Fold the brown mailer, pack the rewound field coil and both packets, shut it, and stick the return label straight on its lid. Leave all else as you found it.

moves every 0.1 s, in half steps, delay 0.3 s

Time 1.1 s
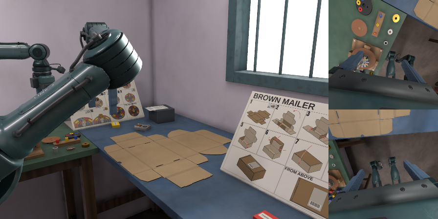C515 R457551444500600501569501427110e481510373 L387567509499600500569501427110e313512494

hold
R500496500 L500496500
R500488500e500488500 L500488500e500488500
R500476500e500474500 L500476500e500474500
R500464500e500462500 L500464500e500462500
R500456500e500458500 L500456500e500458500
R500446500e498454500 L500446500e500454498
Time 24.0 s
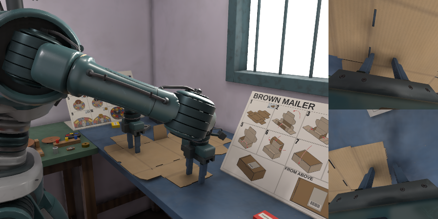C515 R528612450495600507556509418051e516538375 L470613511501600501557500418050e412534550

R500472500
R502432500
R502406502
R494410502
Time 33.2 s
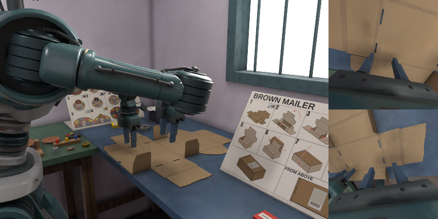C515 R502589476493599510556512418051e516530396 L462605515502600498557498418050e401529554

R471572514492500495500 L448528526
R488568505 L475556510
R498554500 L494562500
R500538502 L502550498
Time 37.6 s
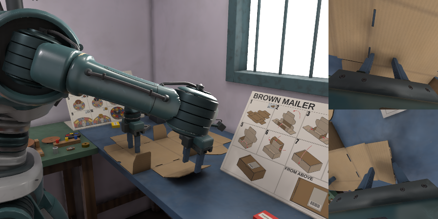C515 R525600455486597520555524420052e517534372 L470613511500600500556500417050e411534550

R447472576511498509500
R449480576506500506500
R452482567
R465484550
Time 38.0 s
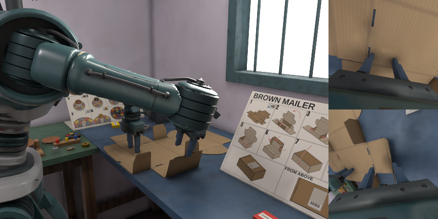C515 R516591468480594529553535423051e517533377 L470613511500600500556500417050e411534550

R482488529
R509474491498500498500
R526458462494500494500
R522458462487500491500
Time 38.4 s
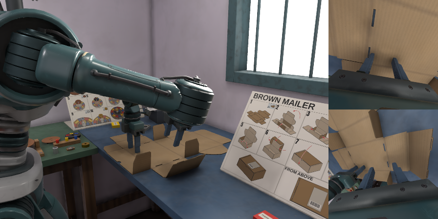C515 R509588478479593530552537423051e517533386 L470613511500600500556500417050e411534550

R501476480481500489500 L496504502
R468512506479500487500 L483478509498500500500
R442548528479500485500e489502573 L461448519498500498500
R426566537479498485500e480512588 L432440535496500496500
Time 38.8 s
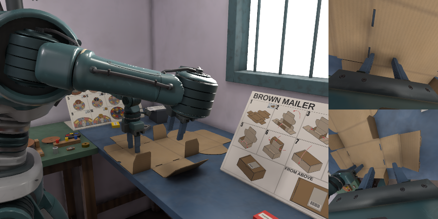C515 R512580472485596522554527420051e519527384 L470613511500600500556500417051e411534551

R428570537479498487500e470520590 L409454546494500496500
R436574532483500489500e465528581 L407476546492500495500
R450574527487500491500 L420496537492500497500
R469572516494500494500 L447530524496500498500
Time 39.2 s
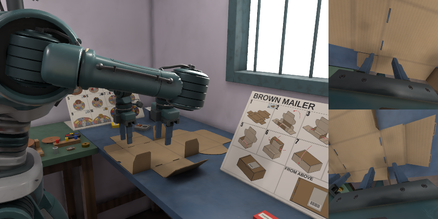C515 R498593479495600506556508418051e515530401 L457603518502600497556496417050e394526556

R488566507498500496500 L477556510
R498554500 L494560500
R500538500 L500548498
R500518500 L502528500
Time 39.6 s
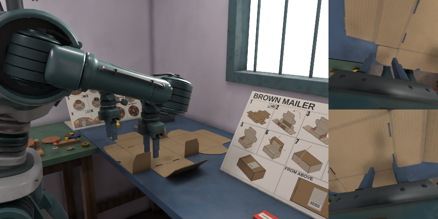C515 R491608482500600500556500417051e508537411 L445608523505600494556492418050e380523555

R498508500
L500510500498500500500
hold
hold
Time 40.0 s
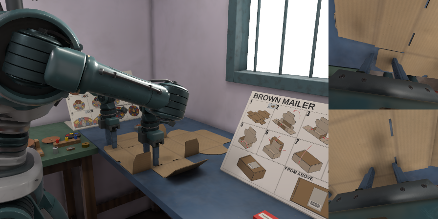C515 R491612482501600500556500417051e507539412 L445613523504600494556493418050e382526555

L504508496
L507506489
L509504485
R500508500500500502500 L513502481
hold
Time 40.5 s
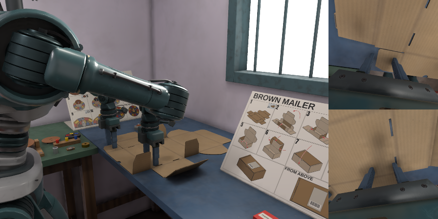C515 R491612482501600500556499417051e507539412 L445613523504600495556494418051e383526555

L507500489
L505488492494500494500
L507474489489500493500
L507462491485500489500
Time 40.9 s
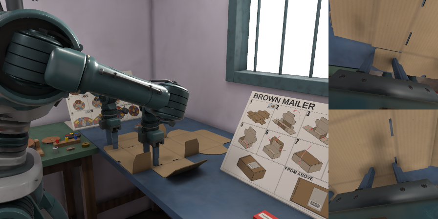C515 R491612482500600500556500417051e507539412 L446613521504600495556494418051e384527555

L509458489479500487500
L513454483475500484500
L518454477471500480500
L526458466470500478500
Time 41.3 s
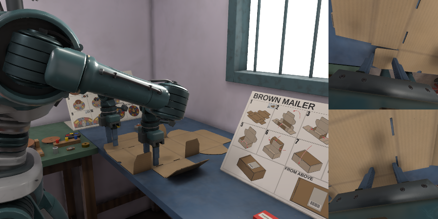C515 R491612483501600500557500418051e507539412 L447608520509599487556484419051e378523555

L529466460475500482500
L535480452481500487500e518502503
L539496447487500493500
L537512447492500495500
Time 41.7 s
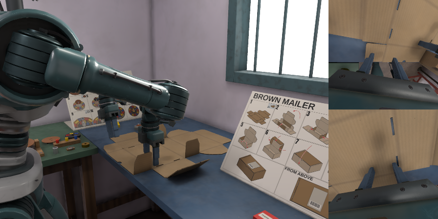C515 R491612483501600500557500418051e507539412 L451599514522592468552461424050e373520555

L531524454494500494500
L526532464494500494500
L518536475494500496500
L511536483496500498500
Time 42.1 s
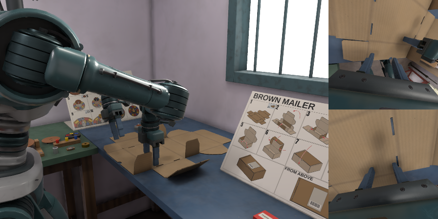C515 R491612483500600500557500418051e507539412 L458599503527588460549452428050e381524555

L507530489498500498500
L504520496
L502504500
L500466504504500504500
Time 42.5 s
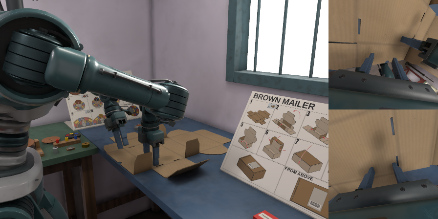C515 R491612483500600500557500418051e507539412 L462606498529585457548448430050e386529555

L501428508511500507500
L499414516513500509500
L498422528513500509500
L492450557517500511500
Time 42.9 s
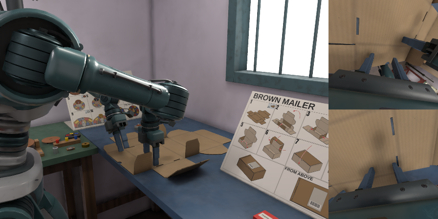C515 R491612483500600500557500418051e507539412 L462602498528586459549450429050e386527555

L486476585519500513500
L483496603519500515500e482476501
L481506612519500515500e482478501
L482518613519500513500
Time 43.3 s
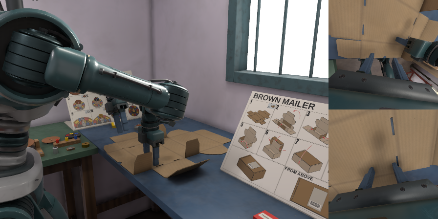C515 R491612483500600500557500418051e507539412 L461589507522593469552462424050e382521556

L484528613517500511500
L485534611515500511500
L487538609513500509500
L489544599513500507500
